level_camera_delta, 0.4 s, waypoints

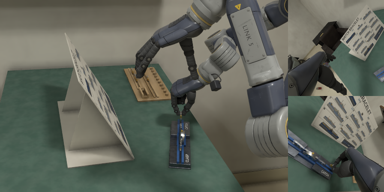R 142 604 1130, 2 98 18, -100 0 9, 0, tips 15 40 124, 16 56 126, 7 44 66, -10 42 59, -21 40 54. L 65 334 809, 0 100 0, 99 0 -16, 96, tips 15 12 123, 21 -106 124, 4 -106 125, -13 -107 122, -28 -104 102. Base. Camera 676, 1 44 90, 100 -3 0

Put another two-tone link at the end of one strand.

R501515498500500500500t501506498i501494497m500500500r500500500l500500500 L500500501500500500500 B500500500
